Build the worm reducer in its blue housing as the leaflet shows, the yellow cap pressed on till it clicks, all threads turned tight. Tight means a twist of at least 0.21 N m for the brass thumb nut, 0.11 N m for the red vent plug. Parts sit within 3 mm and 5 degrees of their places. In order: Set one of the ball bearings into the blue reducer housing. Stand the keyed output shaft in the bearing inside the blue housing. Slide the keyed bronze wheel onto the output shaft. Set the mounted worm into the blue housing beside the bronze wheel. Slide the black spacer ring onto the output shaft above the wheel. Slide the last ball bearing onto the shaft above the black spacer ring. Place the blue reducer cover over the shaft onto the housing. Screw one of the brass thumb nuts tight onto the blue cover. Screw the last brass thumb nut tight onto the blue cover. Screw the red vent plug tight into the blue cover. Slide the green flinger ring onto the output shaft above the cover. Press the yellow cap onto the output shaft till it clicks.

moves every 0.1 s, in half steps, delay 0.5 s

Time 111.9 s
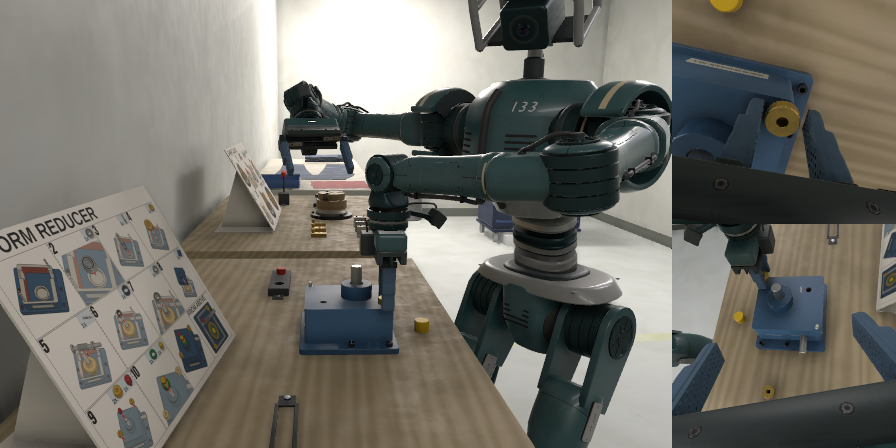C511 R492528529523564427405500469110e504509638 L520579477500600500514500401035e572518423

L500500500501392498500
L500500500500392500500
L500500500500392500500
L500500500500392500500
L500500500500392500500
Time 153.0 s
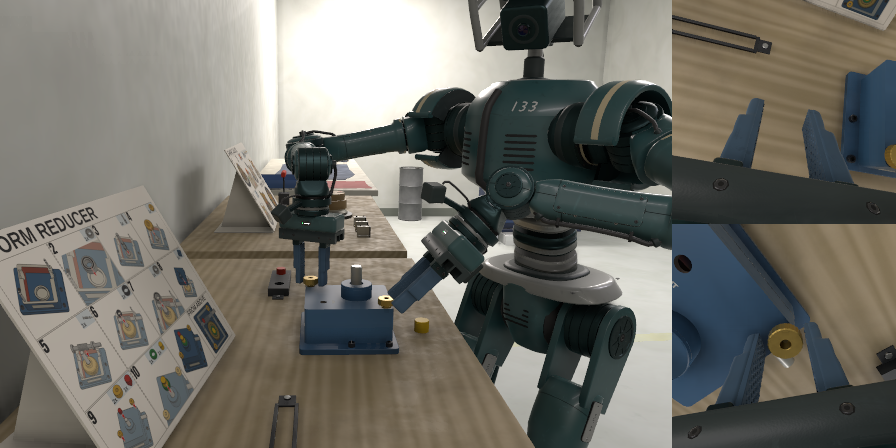C511 R488577504500600500404500527035e481524579 L520565441429571497495500600035e626533411

R500500500500390500500
R500500500500390500500
R500500500501390498500
R500500500501388498500e498488499
R500500500501388498500
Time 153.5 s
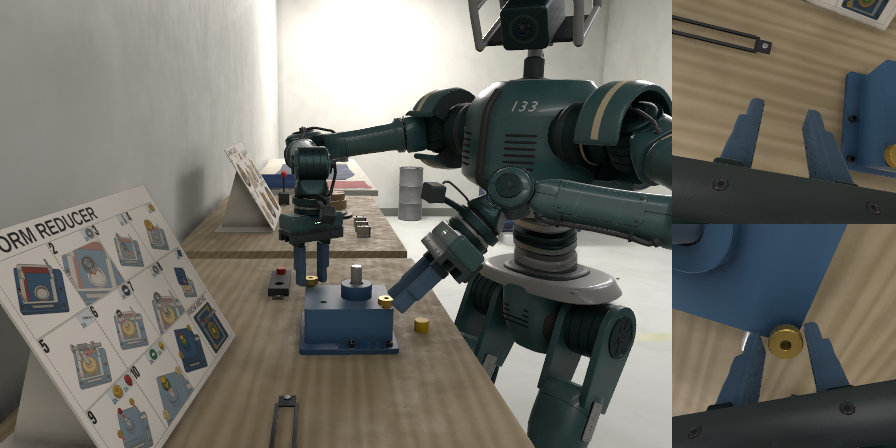C511 R488577504500600500425500434035e480522579 L520565441429571497495500600035e626533411

R500500500498388499500
R500500500500390500500
R500500500500406500500
R500500500501432498500
R500500500501460498500
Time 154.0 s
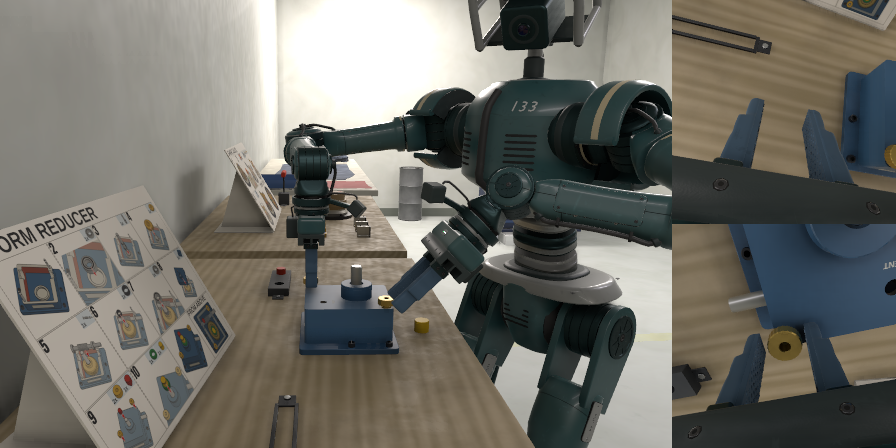C511 R488577504500600500515500401035e480520579 L520565441429571497495500600035e626533411

R500500500500484500500
hold
R500500500500500500465
hold
hold
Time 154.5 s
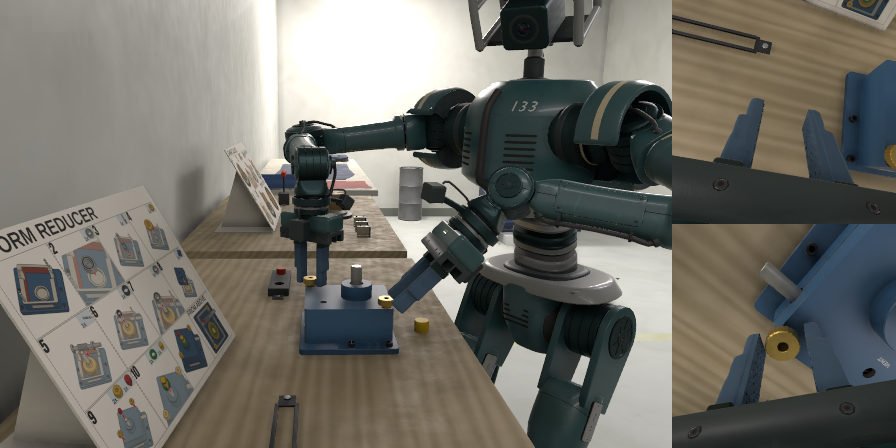C511 R488577504500600500585500448035e480518579 L520565441429571497495500600035e626533411

hold
hold
R501500498500528500500
R501500498500570500500
R501500498499598502500
